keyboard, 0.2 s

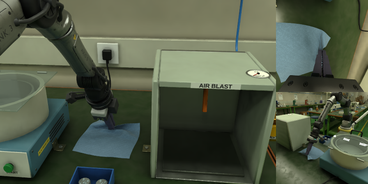R -84 452 748, 12 86 50, 18 -52 84, 2. Camera 478, 0 41 91, 100 0 0

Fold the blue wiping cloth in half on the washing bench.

> s12 i8 l2 x2
